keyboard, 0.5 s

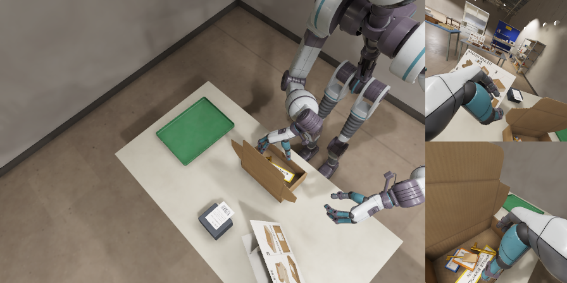R 160 1383 650, -10 94 -31, -96 0 28, 113, tips 23 -9 153, 29 126 155, 5 122 154. L 339 1211 356, -70 57 44, 54 1 84, 32, tips 21 -32 153, 30 -84 155, 6 -85 154. Base. Camera 2291, -9 88 47, 100 10 0

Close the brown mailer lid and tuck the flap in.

R> d2 w2 k1 q3 x10 thumb 0 13 2 index 0 -8 1 middle 0 -8 0 L> a10 r6 w5 k2 e1 l1 x4 thumb 1 -5 -1 index 0 4 -1 middle 0 2 0
